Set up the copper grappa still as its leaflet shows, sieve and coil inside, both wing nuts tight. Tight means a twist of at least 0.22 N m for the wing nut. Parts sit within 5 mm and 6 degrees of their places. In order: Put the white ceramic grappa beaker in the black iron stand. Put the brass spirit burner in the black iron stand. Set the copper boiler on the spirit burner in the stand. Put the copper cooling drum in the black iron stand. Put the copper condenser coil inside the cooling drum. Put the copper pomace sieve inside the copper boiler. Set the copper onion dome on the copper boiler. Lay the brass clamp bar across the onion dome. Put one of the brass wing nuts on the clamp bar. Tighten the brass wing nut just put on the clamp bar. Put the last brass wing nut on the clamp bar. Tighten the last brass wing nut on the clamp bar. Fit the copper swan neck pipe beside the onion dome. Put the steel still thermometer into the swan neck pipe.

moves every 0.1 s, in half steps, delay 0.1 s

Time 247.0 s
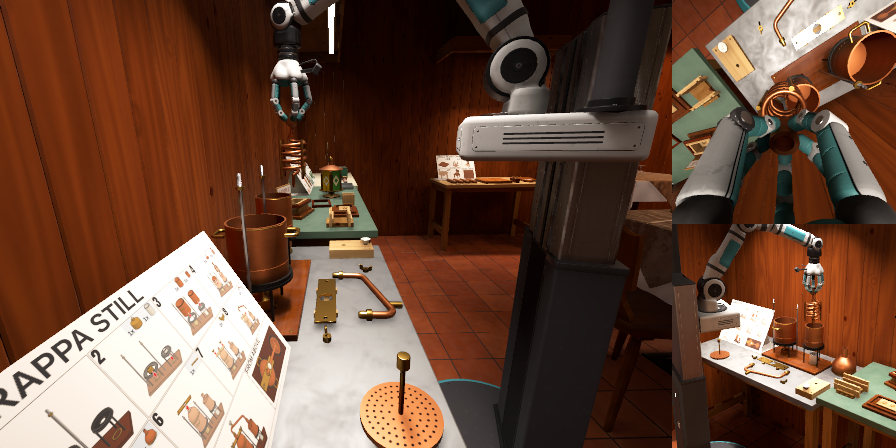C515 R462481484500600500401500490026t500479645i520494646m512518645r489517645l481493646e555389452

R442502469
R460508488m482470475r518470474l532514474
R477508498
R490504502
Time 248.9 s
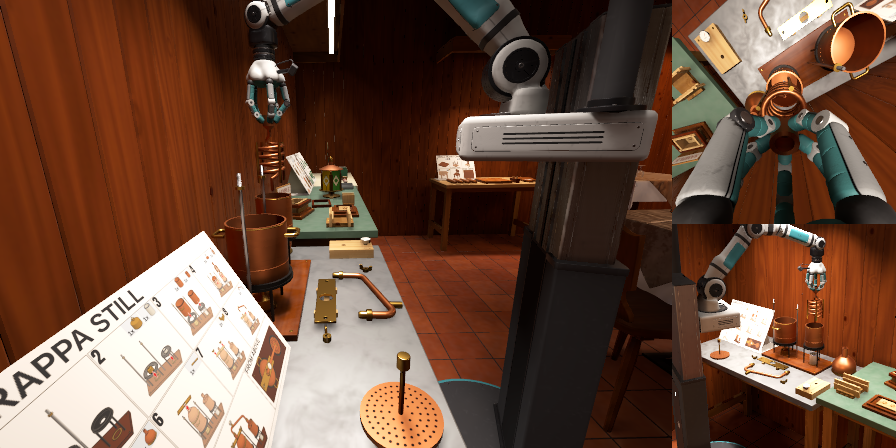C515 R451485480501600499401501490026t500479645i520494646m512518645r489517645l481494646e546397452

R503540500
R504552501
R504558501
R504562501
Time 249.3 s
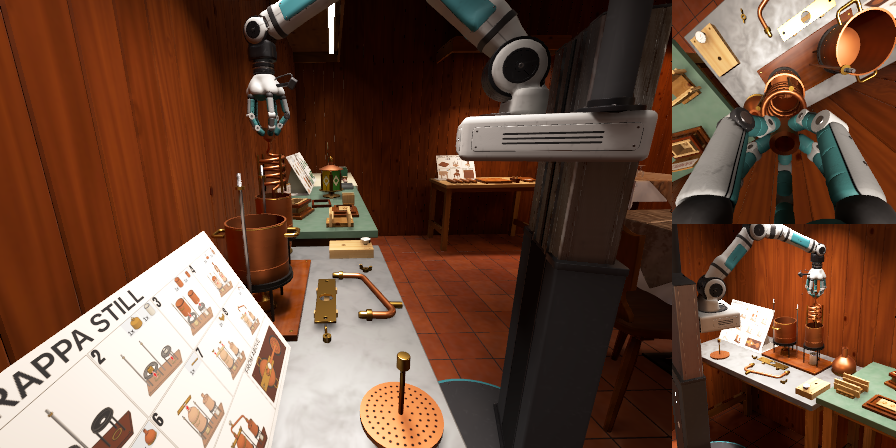C515 R451496480502600499401502490026t500479645i520494646m512518645r489517645l481494646e542399453

R503564500
R501562501
R504562501
R504562501
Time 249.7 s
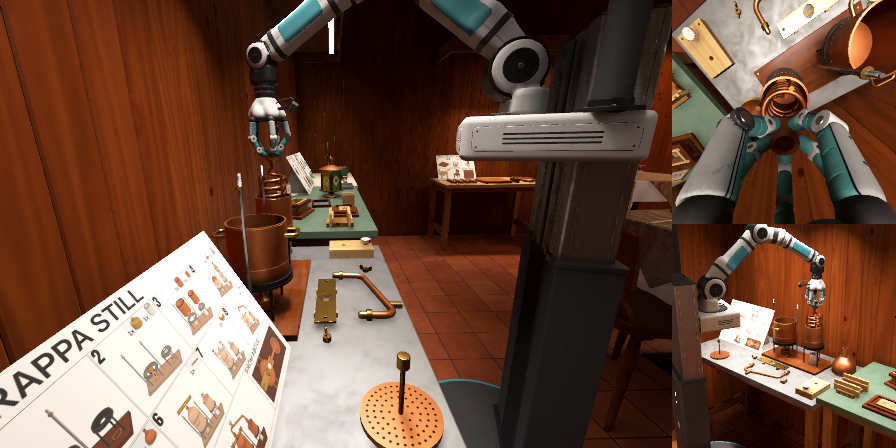C515 R451511479502600499401502490026t500479645i520494646m512518645r489517645l481494646e538404454

R504560501
R503550503t501526483m484469476r518469474l532514475
R501534501
R503518500
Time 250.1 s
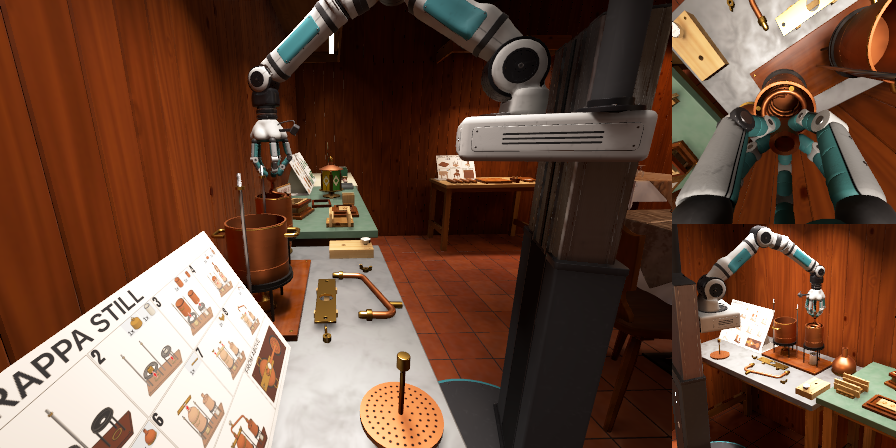C515 R451524480502600499401502490026t500479645i520494646m512518645r489517645l481494646e534409456

R504506501
R504500501
hold
R501500501
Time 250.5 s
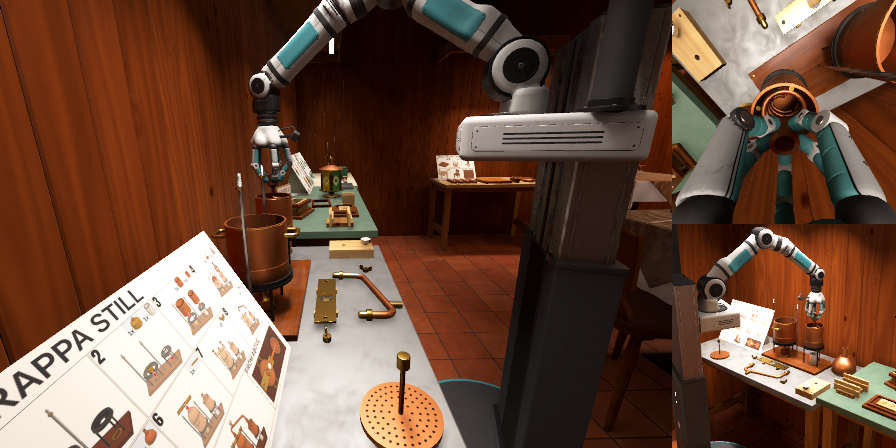C515 R451526479501600499401501490026t500479645i520494646m513517645r489517645l481494646e534409456

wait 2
Rt501520488i472510480m486477483r514476482l525512483
Rt500507497i489504495m495491496r505491496l509504496
Rt500499500i500500501m500500501r500500501l500500501
Ri501500500m501500500r499500500l499500500
Rt500500499m500500499r500500499
Rt500500499i500500499m500500499r500500499l500501499
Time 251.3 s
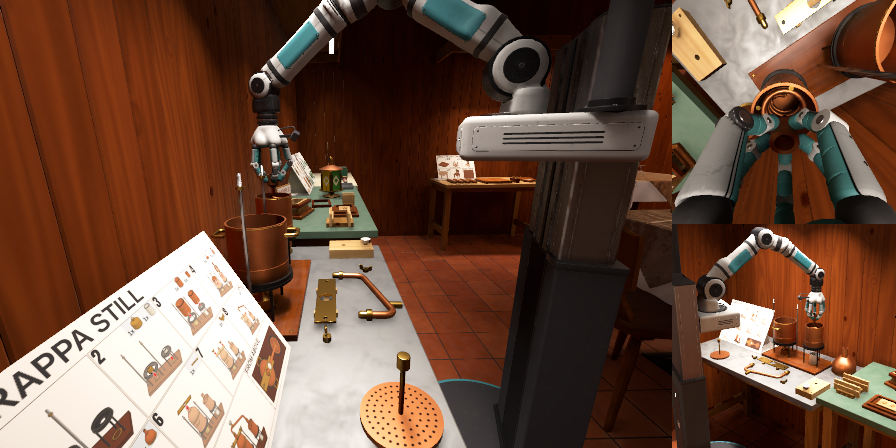C515 R451526480501600500401501490030t500476646i523493647m514519647r488518646l479493647e534410456

Rt500498499i502500499m501502499r498502499l498500499
R504490501t500499500i501500499r499502500
R506466500500500503500t500495500i505498499m504505500r496505500l493498499
R515448489500496506500t500491501i508497500m505507501r493508501l490497500
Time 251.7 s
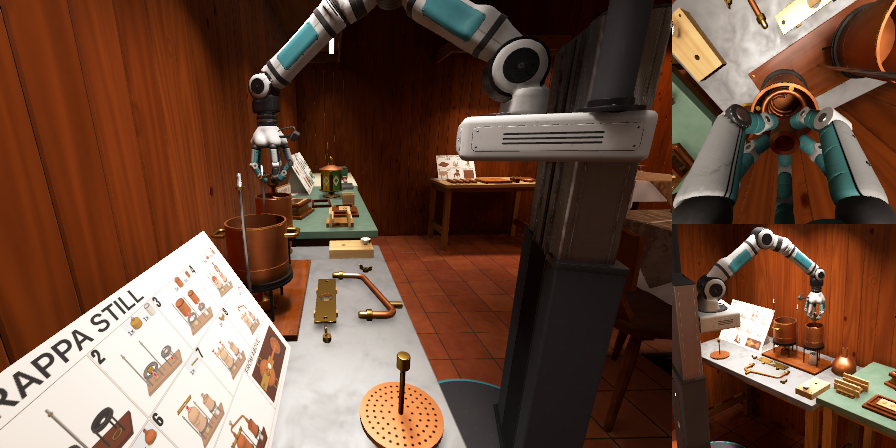C515 R451525480501600500401501490033t500475645i524493646m514521645r487520645l478493646e535408455

R539456463503490514500t500491501i509497501m506507501r493508501l490497501
R564474439507486520500
R575492427508482524500r497503501
R577506421507478528500
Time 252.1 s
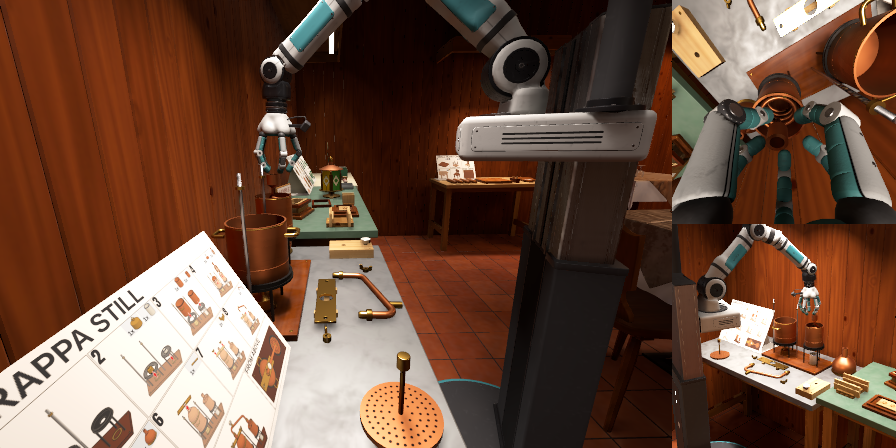C515 R460517470489599503402490481052t500465646i532490646m520528646r481528646l468490646e550393448

R580514418505476527500m500501500
R584518417505474524500
R584522414505470515500
R581522411503468503500
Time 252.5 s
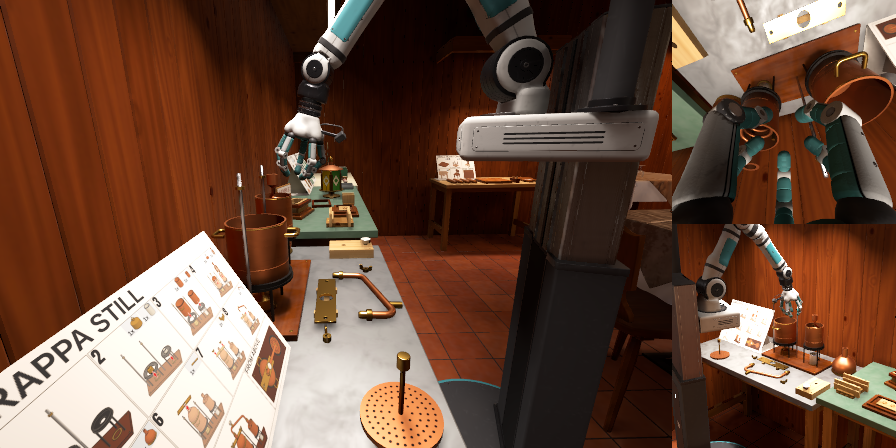C515 R477521451470595504411473462054t500465646i533490646m521529646r479528647l467490646e564383440

R577524410503468497500
R574524410501468496500
R574526407501466496500
R571526405501466496500
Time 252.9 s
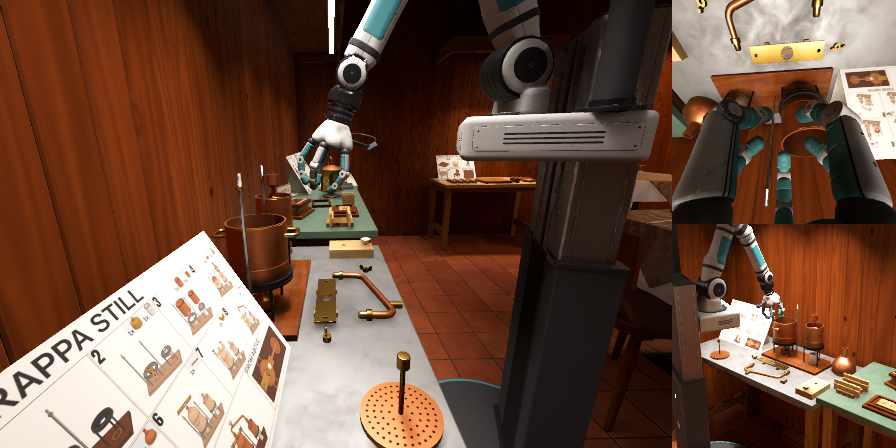C515 R494526431470595499423475441054t500465646i533490646m520529646r479528647l467490646e569381433

R565526402500466497500t500499500
R562526399500466497500
R556528397500466497500
R549528393499466499500
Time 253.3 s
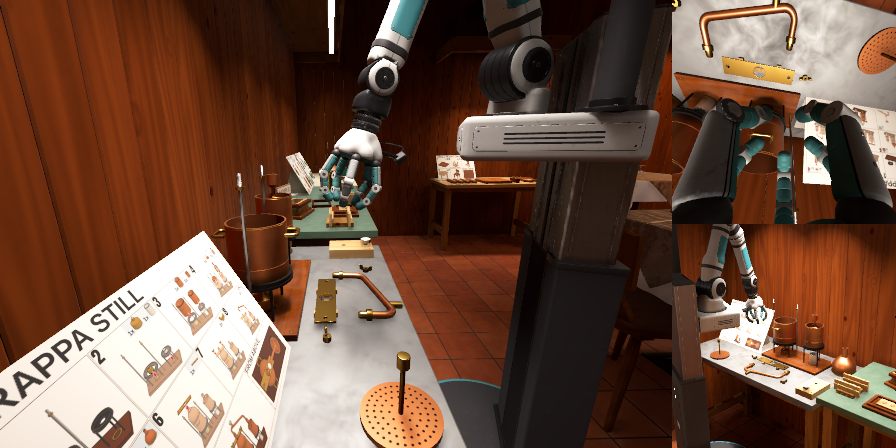C515 R508533409473596493441478423055t500464646i533490646m520529646r479528647l467490646e569382425

R543530388499466499500
R540530385497466500500
R534530382499468499500
R530530381500470497500
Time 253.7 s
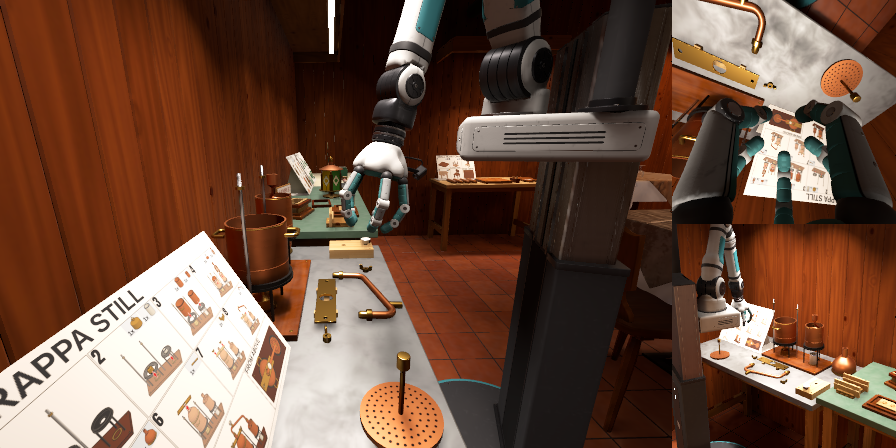C515 R517540385476596486463478410055t500464646i533490646m521529646r479528647l467490646e565386412

R526532380505470491500
R521534379513472482500
R517542380519474479500
R515550389520476478500
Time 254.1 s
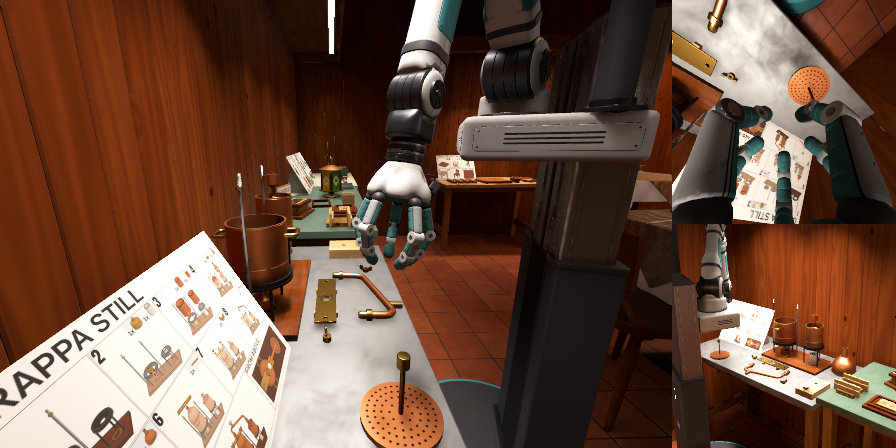C515 R522548359488599489482487403055t500464646i533490646m520529646r479528647l467490646e561396395

R510552417516482482500
R505548456509490490500
R501534484504496496500
R500514497
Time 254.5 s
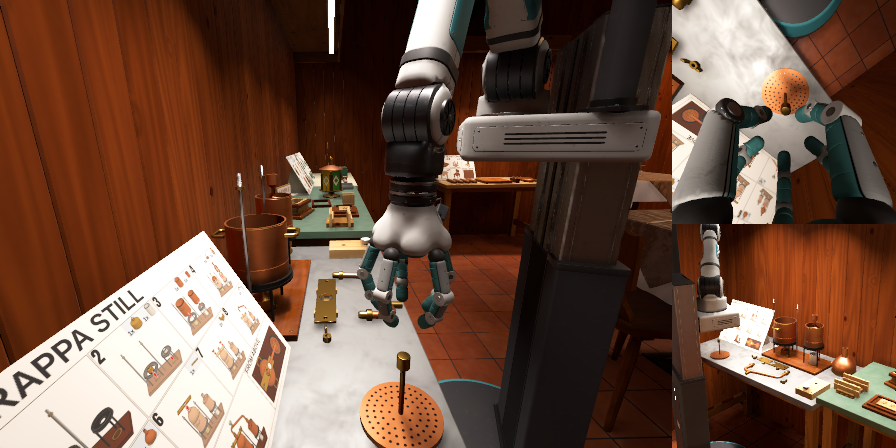C515 R524559344500600500492500400055t500464646i533490646m520529646r479528647l467490646e557408383

R501502501
R501500501
hold
hold
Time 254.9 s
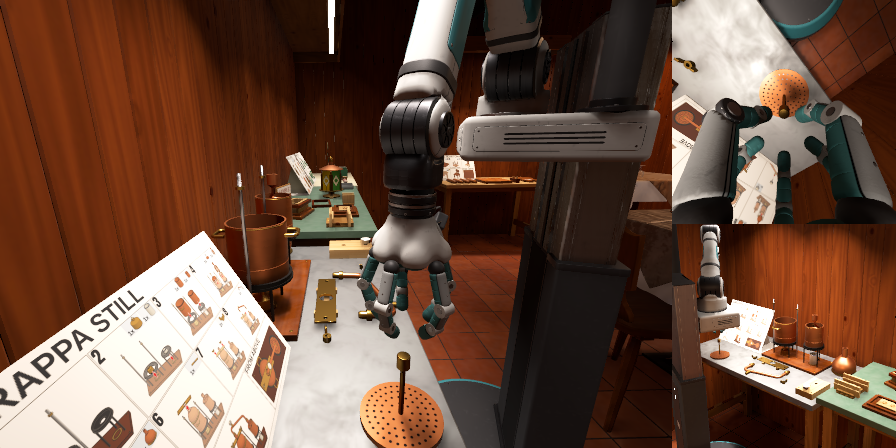C515 R524560343500600500492500400055t500464646i533490646m520529646r479528647l467490646e556409382

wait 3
R500498503500498500500
hold
R499498501
hold
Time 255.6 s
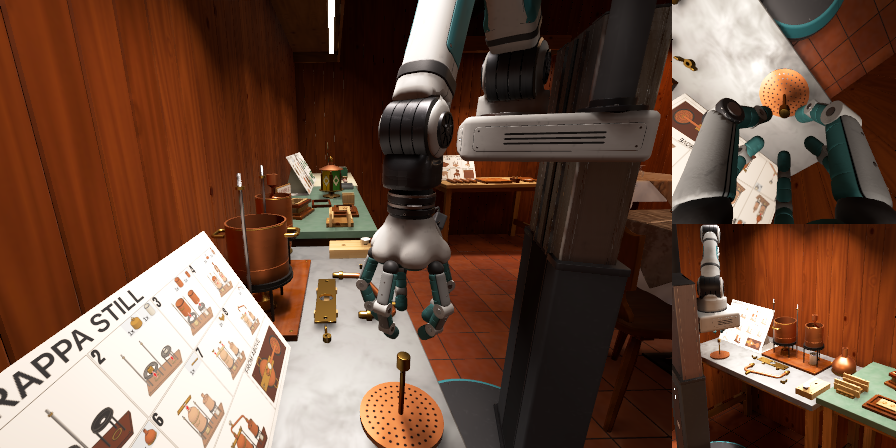C515 R523560343500600500493500400055t500464646i533490646m520529646r479528647l467490646e556409383

R501498501
Rr500499500
R503508503t500503500i497501500m498497500r502497500l503501500
R503524503t500504500i496501500m498496500r503496500l504501500
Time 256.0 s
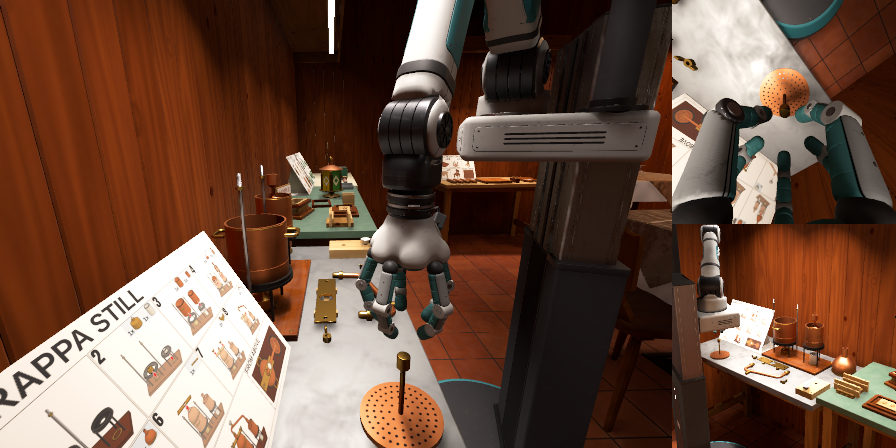C515 R523561343500600500493500400054t500465646i533490646m520528646r480528647l467490646e556409382

R501540501t500504500i495501500m498496500r503496500l504501500
R501552501t500504500i495501500m497496500r503496500l504501500
R501552501t500504500i495501500m497496500r503496500l504501500
R501544501t500504500i495502500m497496500r503496500l504501500
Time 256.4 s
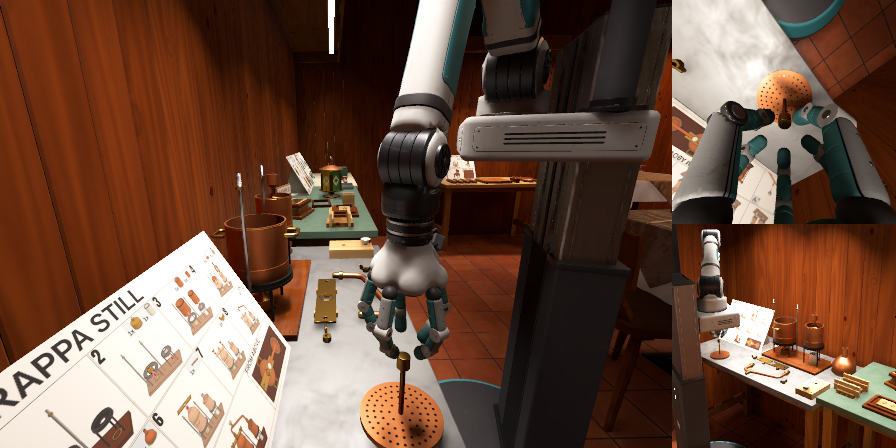C515 R524572343500600500493500400042t500470646i527491647m517523647r483523647l472491646e552417378

R501532501t500504500i495502500m497496500r503496500l504501500
R503522503t500504500i495502500m497496500r503496500l504502500
R501512501t500504500i495502500m497496500r503495500l505502500
R501504501t500504500i495502500m497496500r503495500l505502500
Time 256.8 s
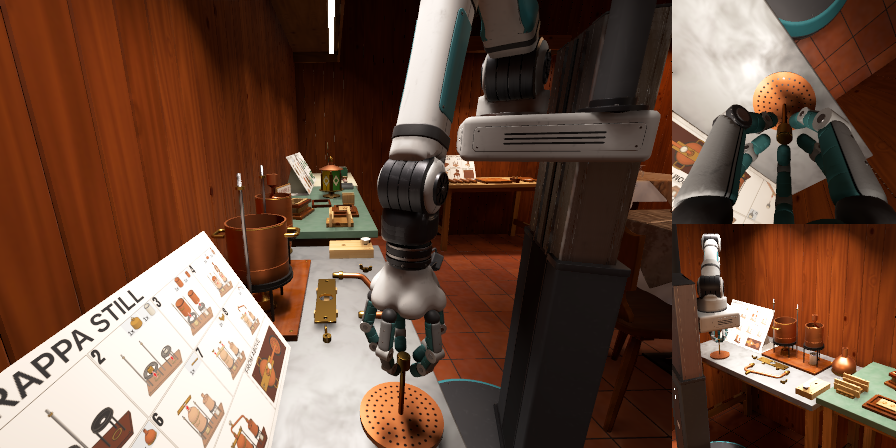C515 R524577343500600500493500400031t500475646i522493647m514519647r487518647l477493647e551422376

Rt500504501i495502500m497496500r504495500l505501500
Rt500504501i495502500m497496500r504495500l505501500
Rt500505500i495501500m497496500r504495500l505501500
Rt500506500i495501500m497496500r504495500l505502500
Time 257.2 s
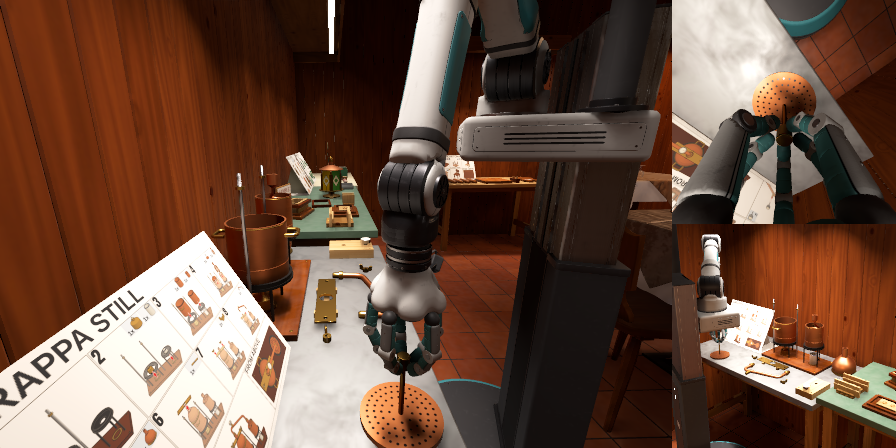C515 R524577343500600500493500400020t500480647i517495647m511515647r490513648l482494647e551422376

Rt500506500i499500500m497496500r501499499l505502500
Rt500506500i499500499m499499500l505502500
R500500503t500507496i489504494m494492494r508490493l509503495
Rt500516489i474509483m485480483r517477482l523507484
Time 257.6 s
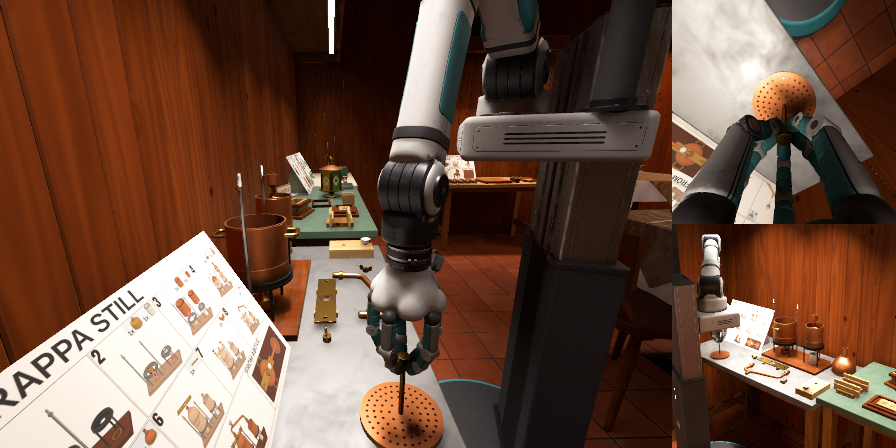C515 R523577344500600500493500400016t500485648i516495647m510514648r491513647l486496648e551422376

Rt500525481i463512470m478470470r523468469l533510471
Rt500526480i462513467m477469468r524467467l535511469
Rt500526481i463513468m478469469r524468468l534511470
R500482503500502500500r524469468
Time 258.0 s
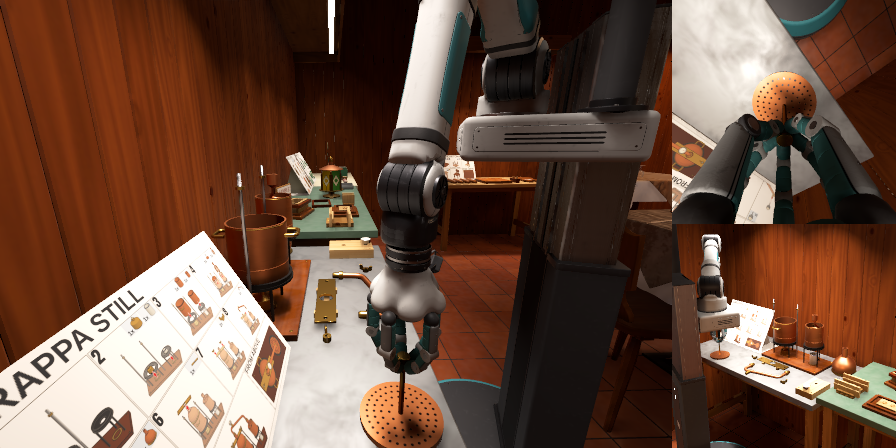C515 R523578343500600500493500400012t500486646i514495647m508512646r492511647l487496646e551422376

R500458506
R494434519500506500500
R485416538500512500500
R477410552500514500500
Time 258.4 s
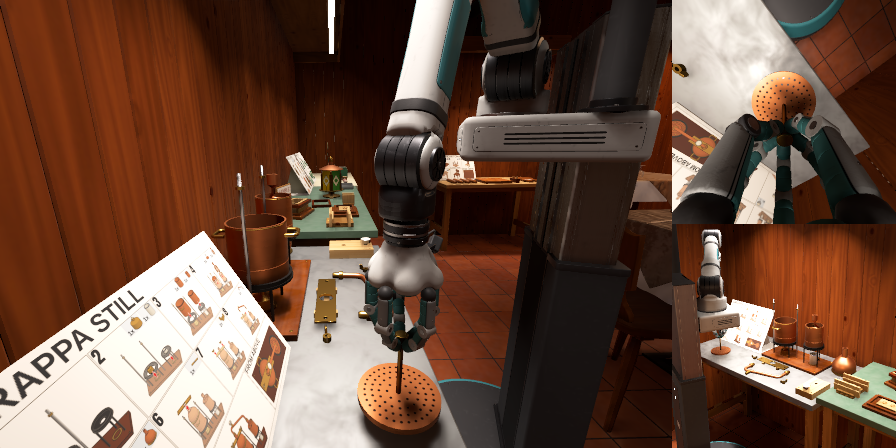C515 R521565347500600500488500401012t500486646i514495647m509512646r492511647l487496646e553411383

R473414559500516500500
R470420562500516500500
R469422564501518499500
R469424567503520500500
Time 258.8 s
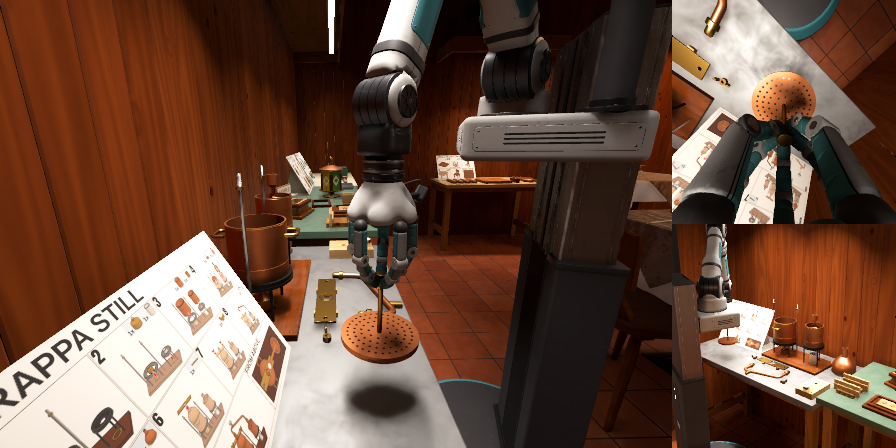C515 R515547361500600499475499403012t500486646i514495647m508512646r492511647l487496646e556398397

R469426569501520501500
R468428571500520500500
R467430572501520499500
R465434574503522500500
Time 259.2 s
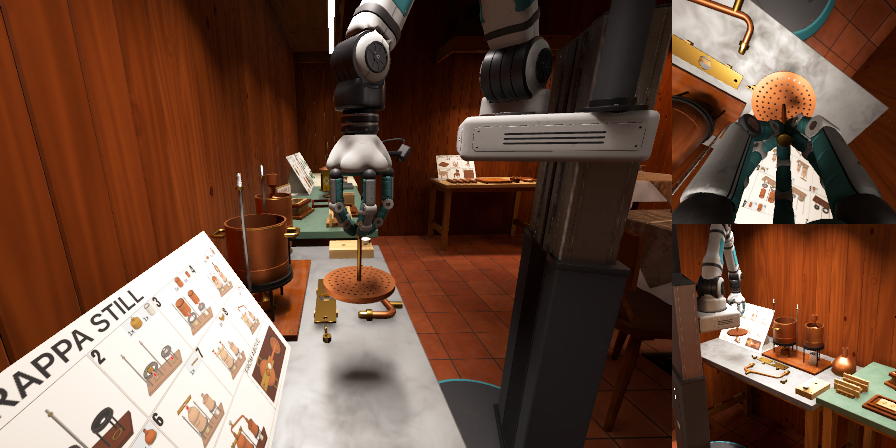C515 R507531377500600499461500408012t500486646i514495647m508512646r492511647l487496646e561389411

R462438577501522501500t500525482i463514468m479469469r524470469l534510470
R461444581500522500500
R461448584501522499500
R459454584503520500500
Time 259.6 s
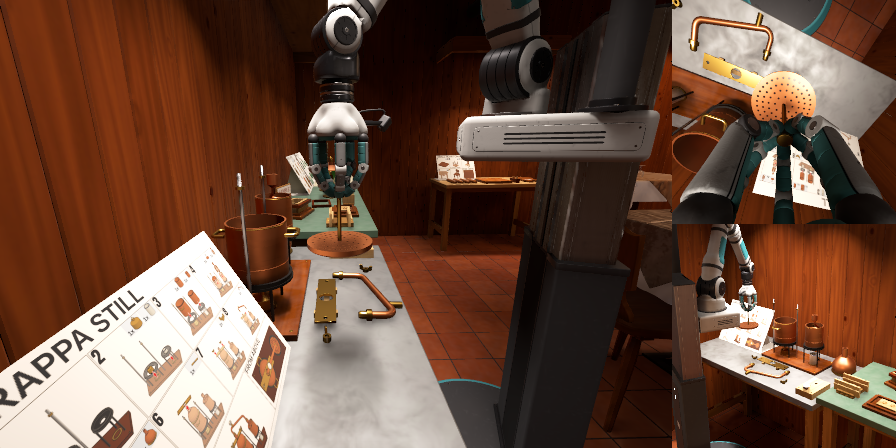C515 R498519394500600499445500416012t500486646i515495647m509512646r492511647l487496646e565384422

R457458585501518501500
R452464586500518500500
R441470582500520500500
R431480570503518500500
